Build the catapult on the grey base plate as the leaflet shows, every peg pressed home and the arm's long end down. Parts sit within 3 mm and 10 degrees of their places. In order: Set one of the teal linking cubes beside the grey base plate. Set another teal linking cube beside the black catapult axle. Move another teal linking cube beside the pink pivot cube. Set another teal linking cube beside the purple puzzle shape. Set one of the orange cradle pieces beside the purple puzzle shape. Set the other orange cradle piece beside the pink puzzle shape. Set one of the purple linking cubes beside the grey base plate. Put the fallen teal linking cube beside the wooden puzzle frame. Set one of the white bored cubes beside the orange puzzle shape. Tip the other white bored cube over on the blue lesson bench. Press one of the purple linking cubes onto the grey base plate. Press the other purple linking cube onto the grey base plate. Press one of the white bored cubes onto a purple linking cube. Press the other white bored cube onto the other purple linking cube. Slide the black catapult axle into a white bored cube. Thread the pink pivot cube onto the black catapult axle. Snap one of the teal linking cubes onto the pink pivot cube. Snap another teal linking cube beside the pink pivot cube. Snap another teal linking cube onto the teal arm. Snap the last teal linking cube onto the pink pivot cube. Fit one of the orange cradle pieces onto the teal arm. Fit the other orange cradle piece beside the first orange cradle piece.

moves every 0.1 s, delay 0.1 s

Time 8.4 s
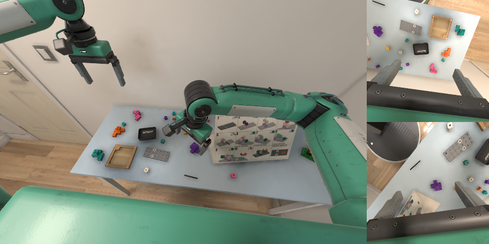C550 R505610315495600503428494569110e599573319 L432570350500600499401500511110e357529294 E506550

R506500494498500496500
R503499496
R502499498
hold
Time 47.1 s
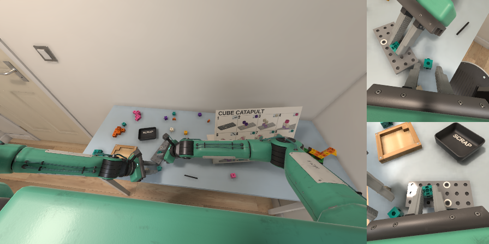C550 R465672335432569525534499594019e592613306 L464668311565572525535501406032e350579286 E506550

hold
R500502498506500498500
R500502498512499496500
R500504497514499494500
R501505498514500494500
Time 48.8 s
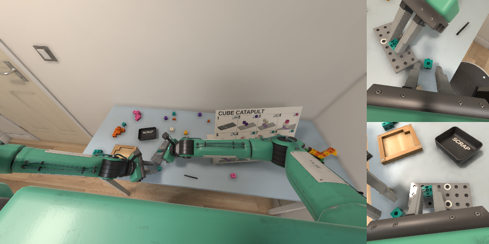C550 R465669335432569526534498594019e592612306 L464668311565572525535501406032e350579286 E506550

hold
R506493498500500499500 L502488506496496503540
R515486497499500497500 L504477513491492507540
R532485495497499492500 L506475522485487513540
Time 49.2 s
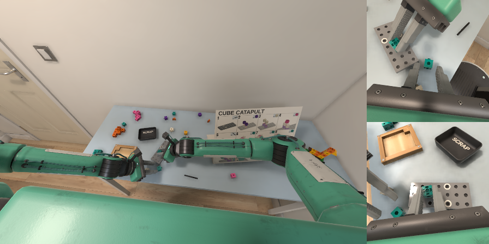C550 R466668335433570526534498594019e593611307 L464666312563573525537500407044e351577288 E506550

R548489494494499487500e526461511 L507479528480482517500
R554491493493500484500e526457510 L507487532479479520500
R552491492494500484500 L506495533481478522500
R541492493496499488500 L506504532484477522500
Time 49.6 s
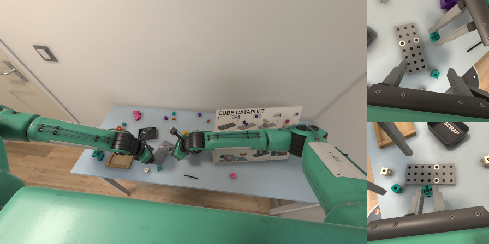C550 R484663333445581520534499594019e603596310 L466658324538591515560488421084e362565307 E506550

R528494495497500492500 L505512529487477521500
R515496497 L505517522491482517500
L503518514494488512500
L501512507497494506500
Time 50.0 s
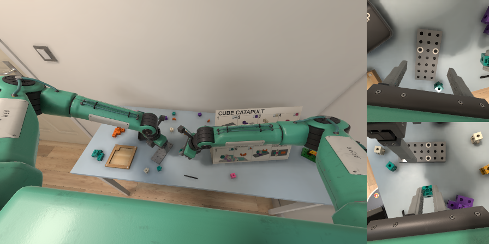C550 R497660331456588517533499594019e609588309 L468663337506600502584496446084e383563325 E506550

hold
hold
hold
hold
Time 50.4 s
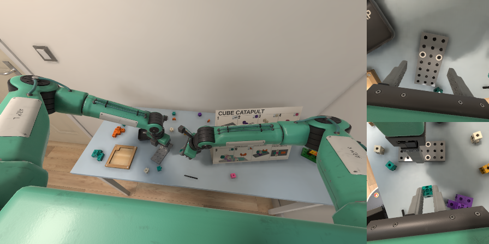C550 R497660331456588517533499594019e610588310 L468666339500600500587499451084e387565328 E506550

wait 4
R500499499
hold
hold
R500499499 L501507497
L501515496500500499500
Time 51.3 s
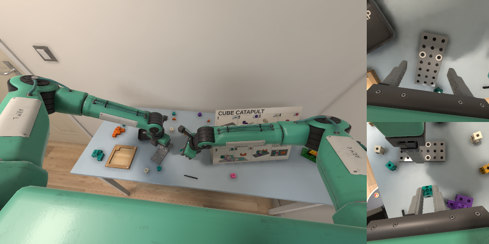C550 R497660331456588516533499594019e610588310 L468666339501600500587499451084e387565328 E506550

L501518496e505509502
L500517497
L500515497
L500512498
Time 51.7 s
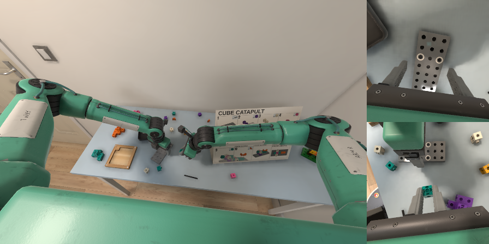C550 R497660331456588517533499594019e610588310 L469674338501600500587499450084e389569328 E506550

L500506499
hold
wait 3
L501499499
L502498499
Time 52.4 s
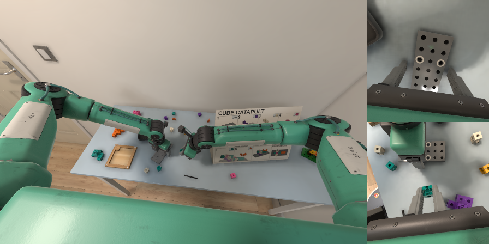C550 R497660331456588517533499594019e610588310 L468677337502600500587499451084e390571328 E506550

hold
hold
hold
L500499499500500500460
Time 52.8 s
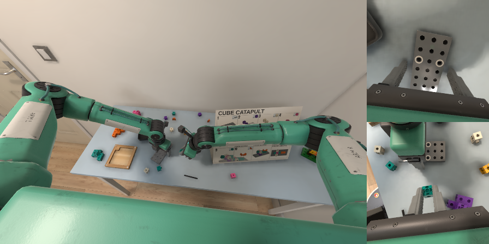C550 R497660331456588517533499594019e610588310 L469677337502600500587499451084e390571328 E506550

L500499499500500500460
L500499499500500500460
L500500499500500500490
L500494499500500500490
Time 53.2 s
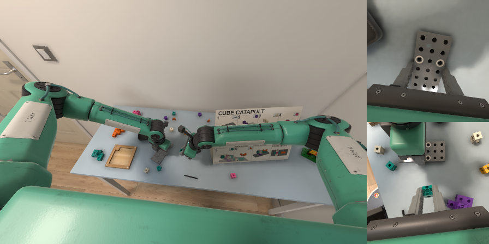C550 R497660331456588516533499594019e610588310 L469677337502600500587498451059e390571328 E506550

L500484499500499500490
L499477499500492500500
L498474498499483500500
L497477498499476500500
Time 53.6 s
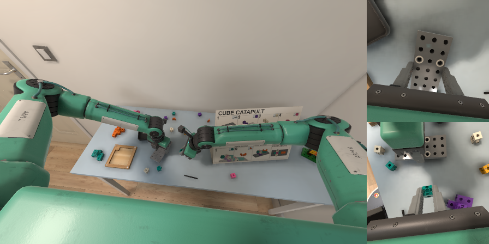C550 R497660331456588516533499594019e610588310 L468670337502600499591498458059e388568328 E506550

L496483498500473500500
L495488498500473500500e494497496
L496492498500473501500
L496494498500473501500
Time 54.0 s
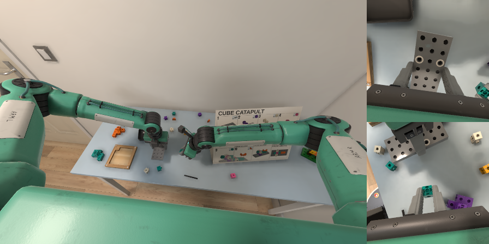C550 R497660331456588516533499594019e610588310 L467664337502600499600498497059e384566325 E506550

L496496498500474500500
L496497498500473500500
L496499497500473501500
L495501497500473501500e496505497
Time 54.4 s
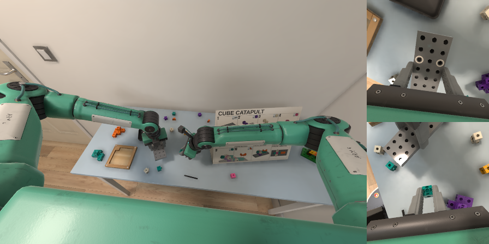C550 R497660331456588516533499594019e610588310 L465662337501600499593499538059e381567323 E506550

L496502498500473500500e496504497
L496503498500473500500e497506497
L496505498500473500500e498508497
L496508498500473500500e498509497
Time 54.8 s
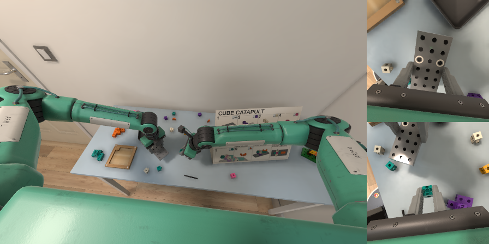C550 R497660331456588517533499594019e610588310 L463664336500600499570501572059e379569322 E506550

L496510498500473501500
L496512497500474501500
L497515498500477500500
L498517499500483500500
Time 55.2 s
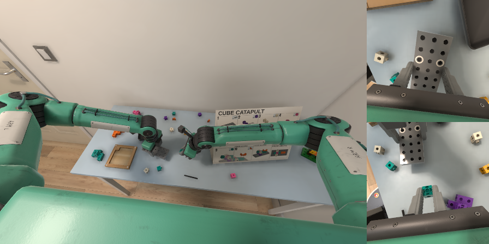C550 R497660331456588517533499594019e610588310 L461669335500600498536501593059e378574320 E506550

L499518499500490500500
L500514499501496500500
L500507499
hold
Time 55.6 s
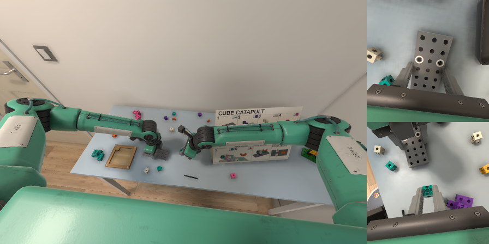C550 R497660331456588516533499594019e610588310 L460676335500600499523501597059e378579319 E506550

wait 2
L500499499
L500500499
L500502499
L501503499
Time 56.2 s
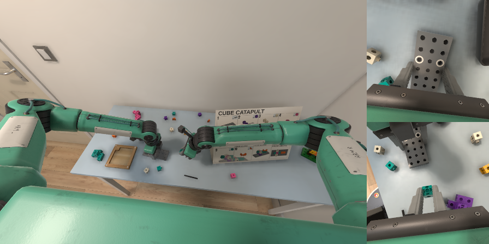C550 R497660331456588516533499594019e610588310 L460677335500600499524501597059e378579319 E506550

L501502499
L500499499
hold
hold
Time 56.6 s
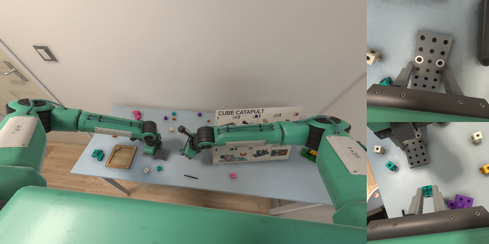C550 R497660331456588516533499594019e610588310 L460677335500600499524501597059e378579319 E506550

hold
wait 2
L501499499500500500515
hold
hold
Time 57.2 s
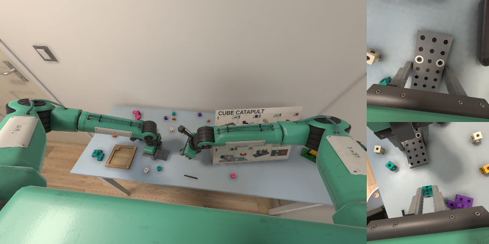C550 R497660331456588516533499594019e610588310 L460677335500600499524501597074e378579319 E506550

hold
L500496498
L500491498
L500487499
L501486500
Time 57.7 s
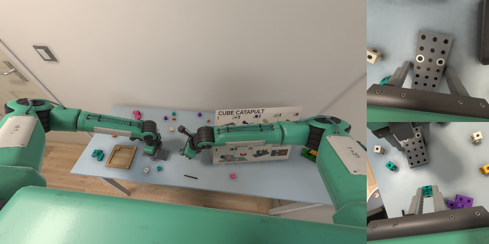C550 R497660331456588516533499594019e610588310 L460675335500600499524501597074e378579319 E506550

L501490499
hold
hold
hold
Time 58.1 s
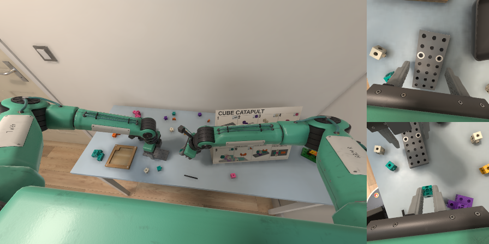C550 R497660331456588516533499594019e610588310 L460671335500600499524501597074e377577319 E506550

R500486497503494499500
R499473495507487499500
R497467493511479498500
R496467491514473497500
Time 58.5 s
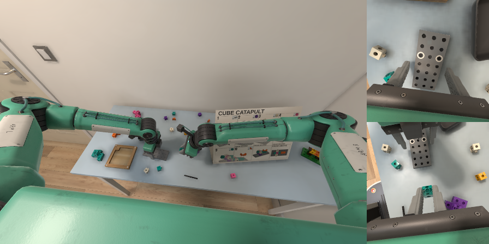C550 R496653330455588517521492598019e610584311 L460671335500600499524501597074e377577319 E506550

R496471490516470497500
R496479490517469497500e498469507
R496485490517469497500
R496488490518469497500
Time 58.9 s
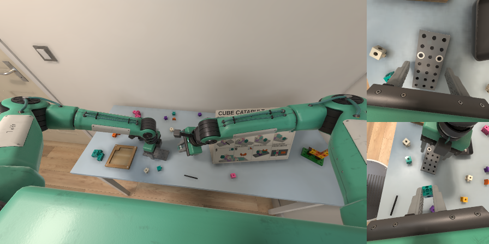C550 R494641326452586517475468592019e610571314 L460671335500600499524501597074e377577319 E506550

R496492491518470497500
R496494491518471497500
R496497490518471497500
R496500490519471497500
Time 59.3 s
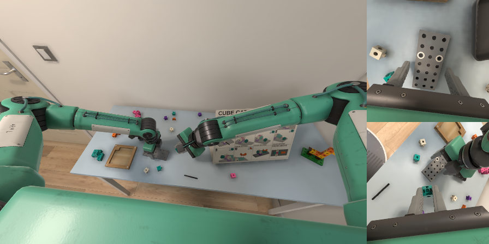C550 R492638323448584517438450560019e608562316 L460671335500600499524501597074e377577319 E506550

R496502490519470498500
R496504490519471497500e489482506
R496506490520472497500
R496508490520471497500 L500499499
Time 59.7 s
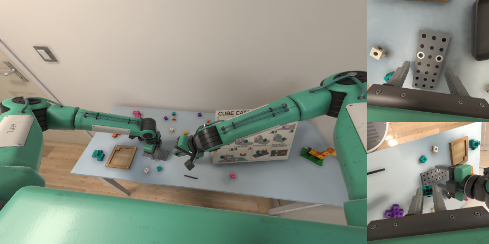C550 R490641319444582517419443511019e604557318 L460673335500600499524501597074e377578319 E506550

R496510490520471497500
R496511491521472497500
R496514490521473498500
R496517490521473498500 L501499499
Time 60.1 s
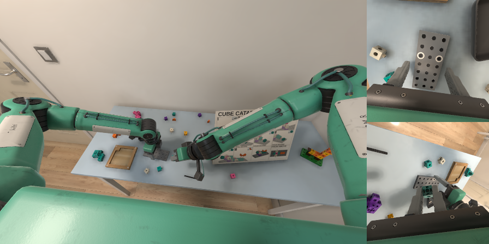C550 R488646315441579517423452458019e598554320 L460673335500600499524501597074e377578319 E506550

R496520490521472497500
R497523491521473497500
R496528491522474497500
R496533491522475498500
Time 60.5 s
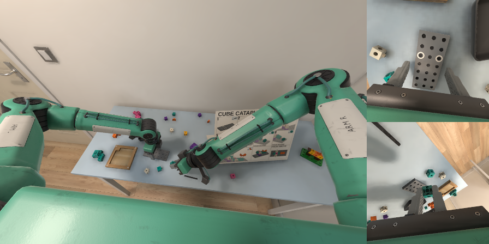C550 R487655312438577516444471422019e593557323 L460673335500600499524501597074e377578319 E506550

R497535492518478498500
R499534494514483498500
R500528496509490499500
R500521497
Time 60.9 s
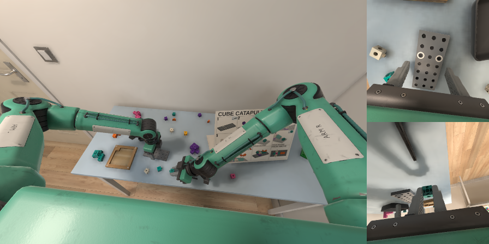C550 R485671309435575516475499403019e587569324 L460673335500600499524501597074e377578319 E506550

R501512498
R501504499500500500500
hold
hold
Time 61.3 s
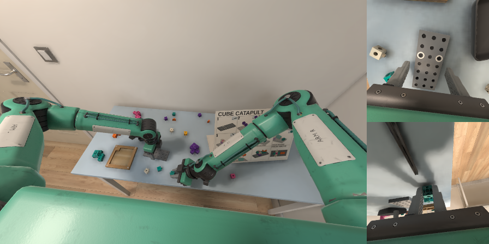C550 R485676308435574516477500403019e587575323 L460673335500600499524501597074e377578319 E506550

hold
R500500499
R500502499
R500503499
R501503500
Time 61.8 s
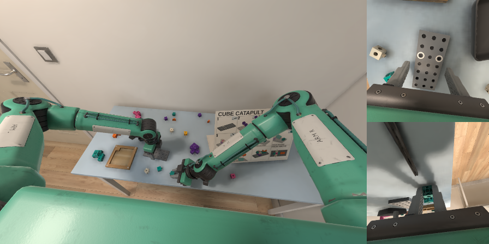C550 R485677308435574516477500403019e587575323 L460673335500600499524501597074e377578319 E506550

R501503500
R501499499
hold
hold
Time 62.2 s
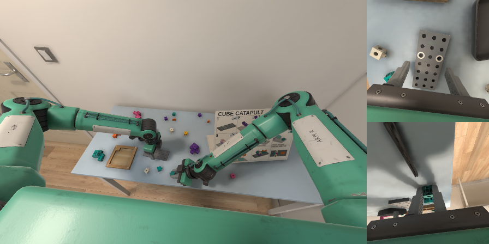C550 R485677308435574516477500403019e587576323 L460673335500600499524501597074e377578319 E506550

hold
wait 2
R501499500500500500513 L501499499500500500460
L501499499500500500460
L500499499500500500466
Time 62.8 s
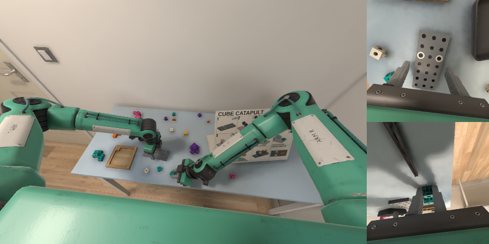C550 R485677308435574516477500403025e587575323 L460673335500600499524501597066e377578319 E506550

hold
hold
L501499499
R502497499 L499496501
R506491498 L492488507500502500500
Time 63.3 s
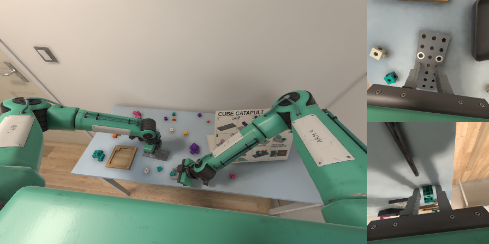C550 R485677309435575516477500403032e587575323 L460673335500600499524501597032e377578319 E506550

R509486497 L483481514500504500500
R510485496 L472478523501505500500
R508488497 L464478530500507500500
R504493498 L460482534500508500500
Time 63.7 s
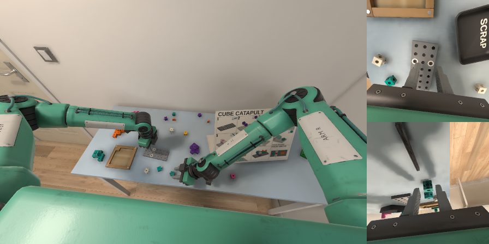C550 R487673308435574516477500403032e590571323 L455667340500600499528501596032e371573315 E506550

L459487535500508500500e487488489
L458490536500508501500e490490491
L458492537501508501500e493494493
L458496536501508500500e495497495
